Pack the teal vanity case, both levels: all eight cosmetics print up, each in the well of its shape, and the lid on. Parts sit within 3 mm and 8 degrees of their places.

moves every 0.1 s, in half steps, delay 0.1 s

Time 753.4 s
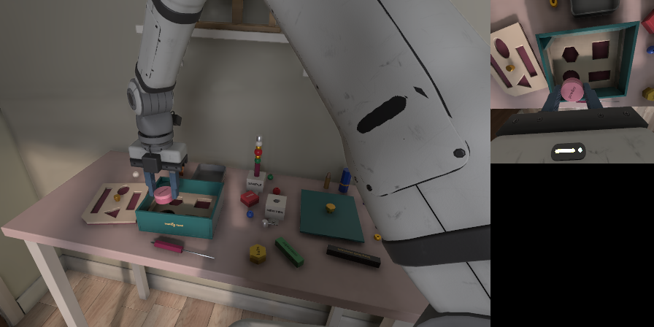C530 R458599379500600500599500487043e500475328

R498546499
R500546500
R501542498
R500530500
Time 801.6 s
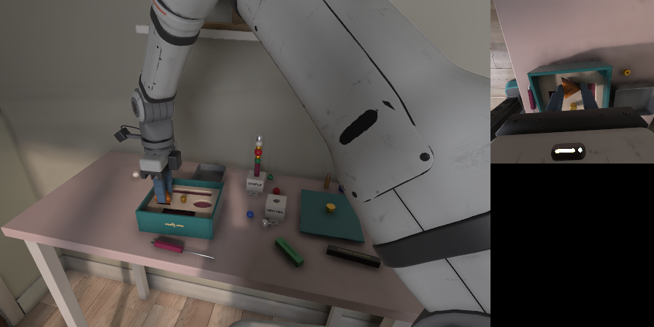C530 R456606387500600500511500599032e498483334

hold
hold
R500498500500500500506
hold
hold
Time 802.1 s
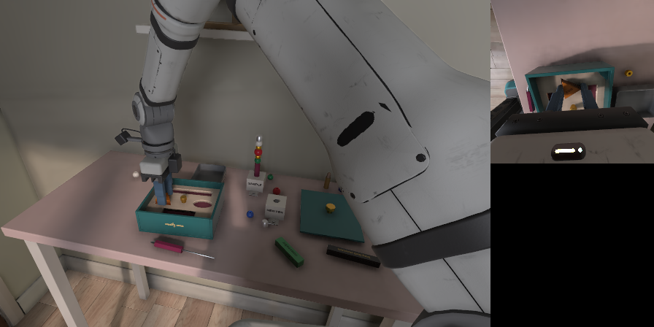C530 R456607387500600500511500599032e497483335

hold
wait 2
R501484498
R507468498
R534458497
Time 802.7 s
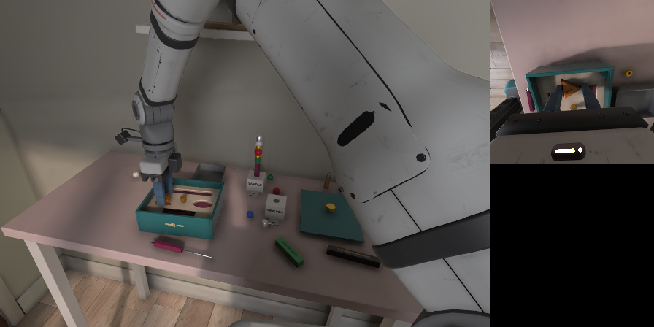C530 R456606387500600500511500599038e498483334

R566462495500502500500
R594472492500504500500
R610486492500508500500
R616496491500510500500
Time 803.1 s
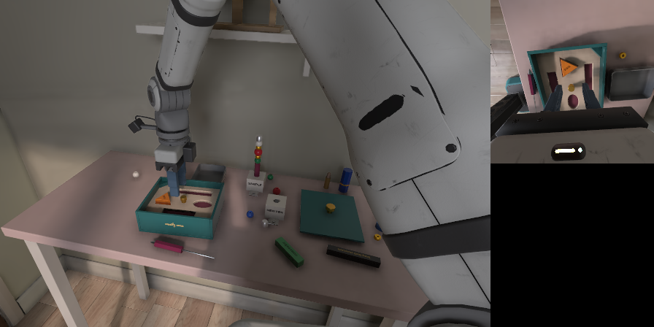C530 R467599386500600500512500599038e506475331

R617502493501512498500
R617502493501512498500
R617502490498512499500
R617502490498514499500
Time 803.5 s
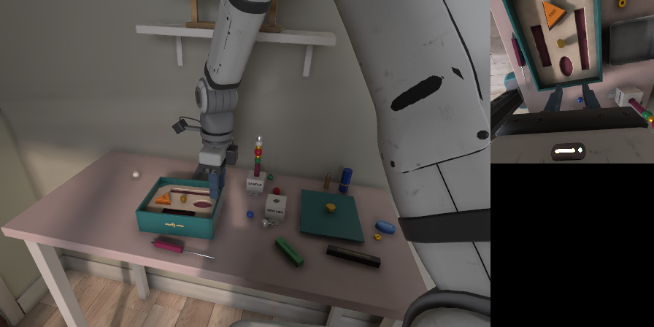C530 R491598384500600501520499598038e518468331

R617502493500514500500
R617502493501514498500
R617502493500514497500
R616504491500514497500
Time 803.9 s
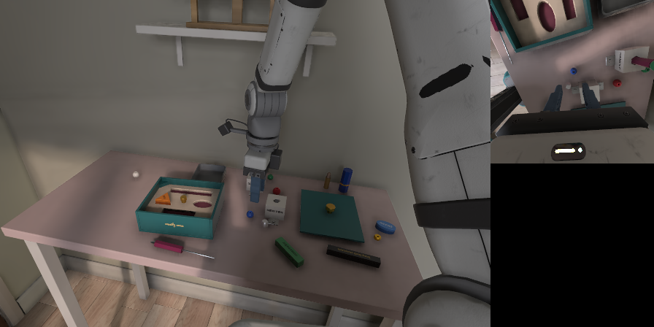C530 R512599383499600500528500596038e531464331

R616504491500512500500
R618502491500514500500
R618500491500514500500
R617502490500514497500
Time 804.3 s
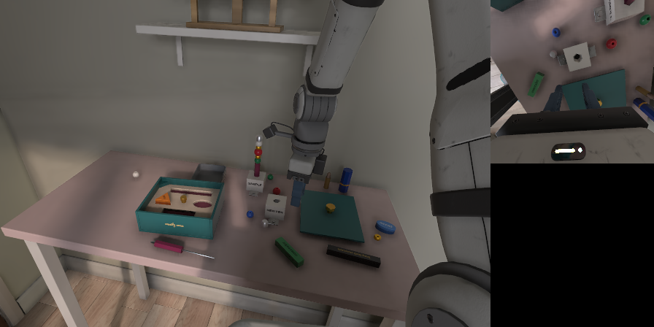C530 R539600381499600500539500592038e544463331

R616502491500512497500
R617504493498512499500
R617504493500512500500
R617508493501512498500
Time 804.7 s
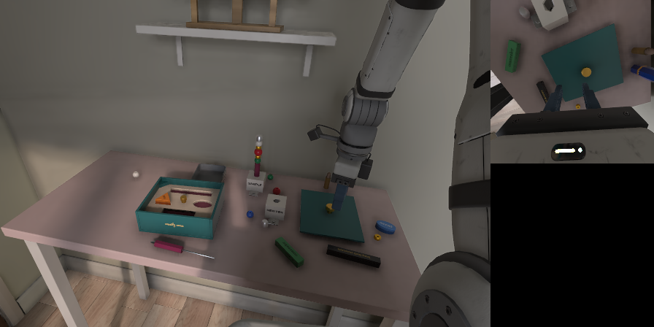C530 R563600379500600500547500588038e557463330

R613512492501510498500
R600528492
R580542494498502499500
R547544497
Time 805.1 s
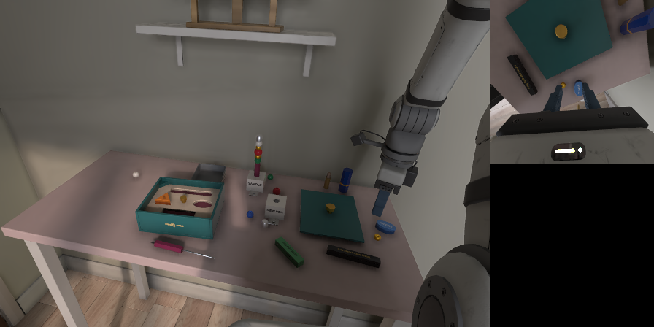C530 R586603378499600501553500585038e570466331

R517534501
R501518498
R498506499
R500502500
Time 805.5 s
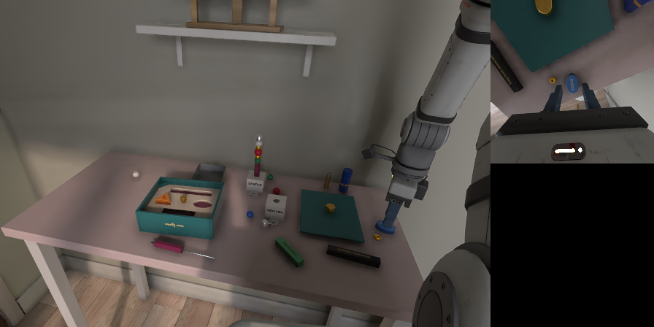C530 R592610378500600500553500585038e575471334

hold
hold
hold
R499510502500500500496
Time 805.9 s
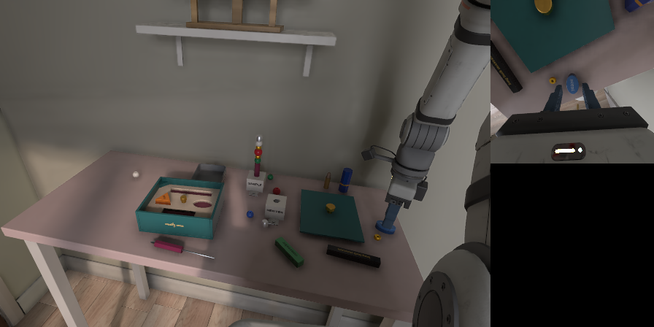C530 R592611378500600500553500585038e575471335

R500522503
R500526503
R502522501
R500512500
